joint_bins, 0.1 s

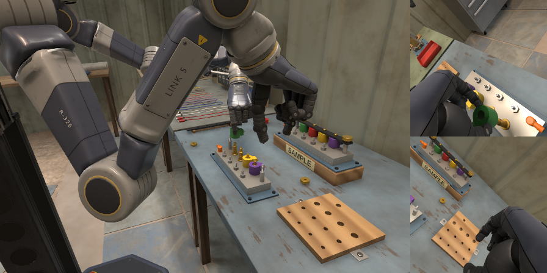R joints 48 37 -18 108 36 -109 -19, 439 -355 252, 0 0 -100, 99 17 0, 22, tips 15 21 124, 15 73 125, 7 44 74, -10 40 66, -21 39 59. L joints 3 62 -56 44 85 -85 -83, 514 -30 123, 0 0 -100, 40 92 0, 14, tips 15 -27 124, 16 -66 125, 7 -45 63, -10 -42 56, -22 -42 51. Torso joints 636. Base. Camera 204 -688 425, 28 87 -41, 94 -33 -5

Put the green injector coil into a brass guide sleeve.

128 128 128 128 128 128 128 60 128 128 128 128 128 128 128 128 128 128 128 128 128 128 128 128 128 128 128 128 128 128 0 128 128 128 128 128 128 128 128 128 128 128 128 128 128 128 128 128 128 128
